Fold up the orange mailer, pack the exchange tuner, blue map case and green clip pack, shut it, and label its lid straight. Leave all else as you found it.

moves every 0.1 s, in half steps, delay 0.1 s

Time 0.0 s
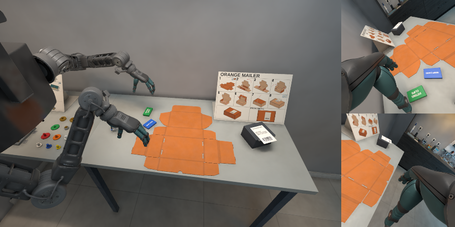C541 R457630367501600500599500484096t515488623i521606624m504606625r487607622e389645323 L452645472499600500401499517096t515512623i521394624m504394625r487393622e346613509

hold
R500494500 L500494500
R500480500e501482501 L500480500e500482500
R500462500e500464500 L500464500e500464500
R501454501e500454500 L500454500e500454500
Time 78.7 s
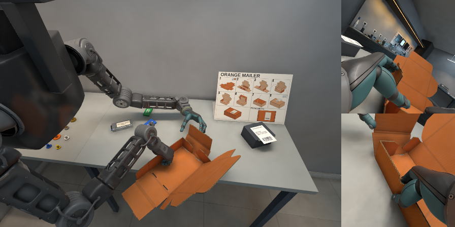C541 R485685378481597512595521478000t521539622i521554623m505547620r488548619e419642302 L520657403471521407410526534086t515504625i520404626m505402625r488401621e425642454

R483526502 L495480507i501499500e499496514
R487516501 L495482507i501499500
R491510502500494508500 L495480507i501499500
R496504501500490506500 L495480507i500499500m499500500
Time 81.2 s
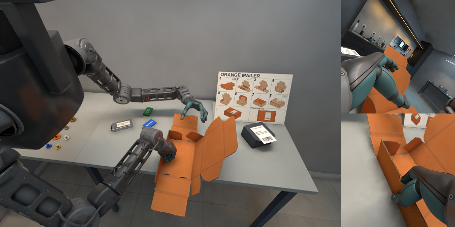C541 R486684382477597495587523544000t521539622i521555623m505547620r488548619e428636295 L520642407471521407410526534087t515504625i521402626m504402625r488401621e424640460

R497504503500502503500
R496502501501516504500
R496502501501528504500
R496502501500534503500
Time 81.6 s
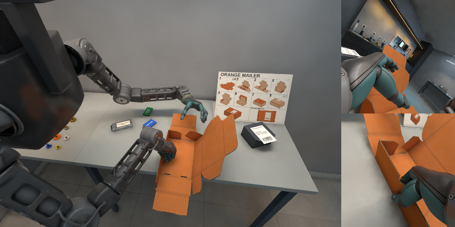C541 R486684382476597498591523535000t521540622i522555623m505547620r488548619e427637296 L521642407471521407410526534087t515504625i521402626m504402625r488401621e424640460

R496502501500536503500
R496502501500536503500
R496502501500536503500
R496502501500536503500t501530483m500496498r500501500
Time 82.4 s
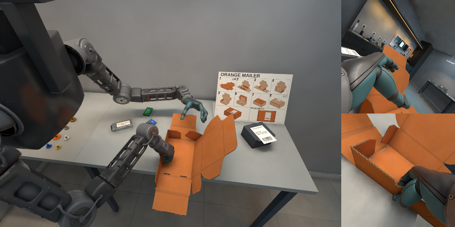C541 R485685382477597509597523494000t518540622i522552623m505551622r488550620e421641303 L521642407471521407410526534087t515504625i521402626m504402625r488401621e424640460

hold
Rt504532482i498486493m501495497
L499500501
L497506503
L495536507500490503500
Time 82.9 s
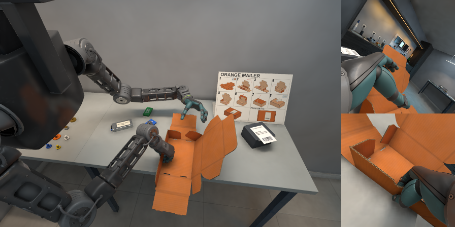C541 R485685382477597509597523494000t518539622i522551622m505551621r488549620e421641303 L521642407471521407410526534087t515504625i521402626m504402625r488401621e424640460

L494568511500482503500
Rt502533482i497486493m499497499r500501500 L490578510500484503500
L491566508501488501500
L494556505
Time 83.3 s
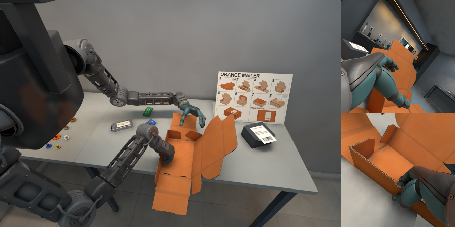C541 R485685381478597508597523494000t520538623i526551622m504550621r488549620e421641303 L520656408481521404406524524087t515504625i521402626m504402625r488401621e419643457

Ri494487494r500499500 L493548504
L494528503
hold
Rt504532482i499485493m501496498
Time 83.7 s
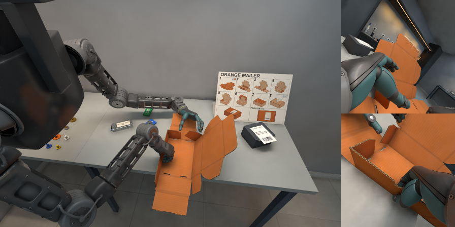C541 R485685382478597509597523494000t516539622i520552622m504551621r488550620e421641303 L519662409482521404406524523087t515504625i521402626m504402625r488401621e419643455

R496514498
Ri501484492m501495498 L497502500
L490506495500500506500
L482508495500500508500
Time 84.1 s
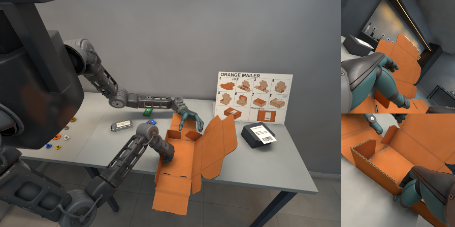C541 R485685382477597509597523495000t516539622i520551622m505551622r488549620e421641303 L518663409481521404406523523087t515504625i521402626m504402625r488401621e418643455

Rt505532482r500501500 L475508499
L469504504
Rt505532482i499485493r500499500 L466504504501500499500
L467506506500500497500
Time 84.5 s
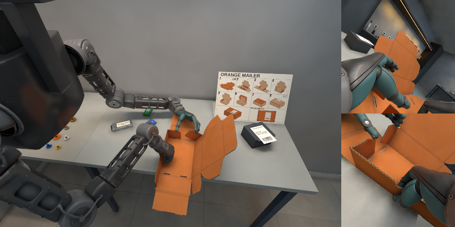C541 R485685382477597509597523494000t517539622i521551622m505551622r488550620e421641303 L513664409481521404405521523087t515504625i521402626m504402625r488401621e412644456

L473508506499500496500
Ri498487494m500495497r500501500 L479508506499500496500r499501500
L486508502499500496500
Rt502533481i496486493m500497498 L493508501499500496500
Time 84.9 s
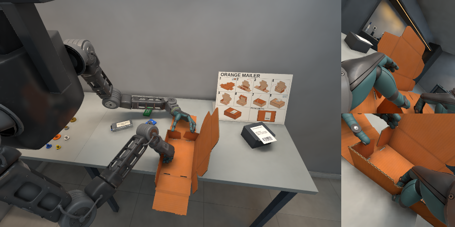C541 R485685381478597508597523494000t520538623i525551622m505550621r488550620e421641303 L509665410482521404406524523087t515504625i521402626m504402625r488401621e409645456

Ri494488494r500499500 Lr499501501
L497504503
Rt503532482i497486493m500496498 Lr498502501
Ri499484493r500501500
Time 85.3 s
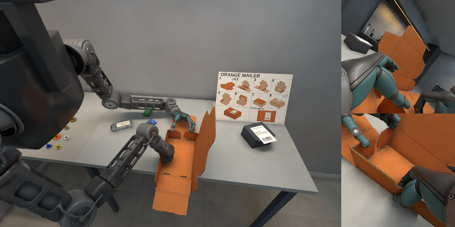C541 R485685382477597509597523494000t516539622i519551622m505552621r488550620e421641303 L508666410482521404406526523087t515504625i521402626m504402625r488401622e408645455

hold
L497500500
Rt502533482i498486493m500497499r500498499 L499494501
L501490501r498501500
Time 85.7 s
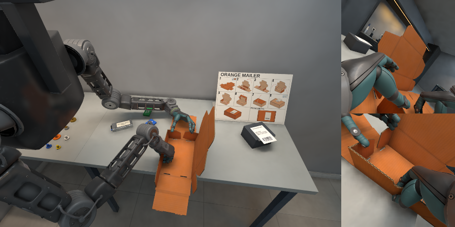C541 R485685382478597509597523494000t518539622i522551623m505551621r488550620e421641303 L508665410482521404406526523087t515504625i521402626m504402625r487402622e408645455

L516492499501500504500
L523496495500500506500r500499499
L516502496500500506500r501499500
L501506499503500506500r501499500
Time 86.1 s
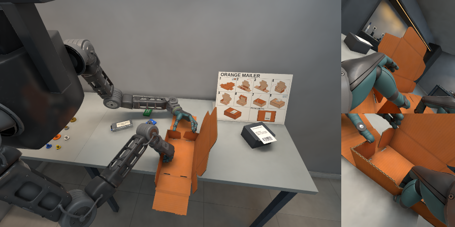C541 R485685383478597509597523495000t515539622i517551622m505551622r488549620e421641303 L511664409481520404406524523087t515504625i521402626m504402625r486402622e410645456

Rt506532482i502485493m500495498r501500500 L497506500503500506500
L496506501500500506500
L490506501
Rt503533482i498486493m500496498r500498499 L484506504501500504500e487498512
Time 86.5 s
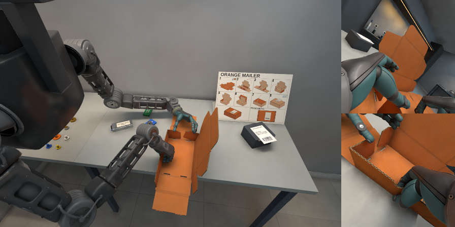C541 R485685382477597509597523494000t518539622i522551622m504551622r489550620e421641303 L511665409481520404405520523087t515504625i521402626m504402625r488401622e411645456

L480506505r499501500
L483504505501500504500
L490504501
L496504501r498501500
